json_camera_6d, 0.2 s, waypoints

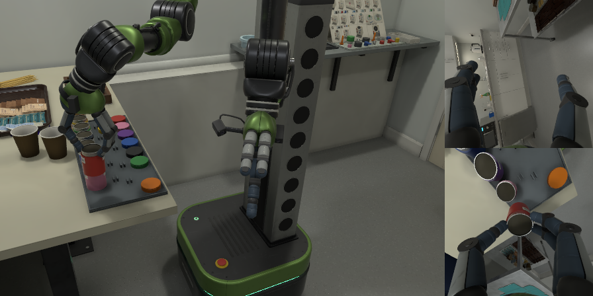R -290 -2 821, -2 87 50, 99 8 -10, 36, tips 0 -26 145, 12 26 146, -12 27 146. L 49 68 598, -15 83 -54, 5 55 83, 126, tips 0 75 145, 12 -74 147, -12 -74 147. Base. Camera 1306, 3 -87 -50
{"right": {"position": [-0.290, -0.002, 0.821], "rotation": [0.129, -0.489, 0.863, 0.991, 0.084, -0.100], "gripper": 0.036, "thumb": [0.000, -0.026, 0.145], "index": [0.012, 0.026, 0.146], "middle": [-0.012, 0.027, 0.146]}, "left": {"position": [0.049, 0.068, 0.598], "rotation": [-0.988, -0.099, 0.121, 0.046, 0.551, 0.833], "gripper": 0.126, "thumb": [0.000, 0.075, 0.145], "index": [0.012, -0.074, 0.147], "middle": [-0.012, -0.074, 0.147]}, "base": [0.000, 0.000, 0.000]}

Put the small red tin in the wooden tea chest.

{"right": {"position": [-0.304, -0.038, 0.843], "rotation": [0.133, -0.491, 0.861, 0.991, 0.085, -0.104], "gripper": 0.021, "thumb": [0.000, -0.012, 0.140], "index": [0.012, 0.014, 0.143], "middle": [-0.012, 0.015, 0.143]}, "left": {"position": [0.049, 0.068, 0.598], "rotation": [-0.988, -0.099, 0.121, 0.047, 0.552, 0.833], "gripper": 0.126, "thumb": [0.000, 0.075, 0.145], "index": [0.012, -0.074, 0.147], "middle": [-0.012, -0.074, 0.147]}, "base": [0.000, 0.000, 0.000]}
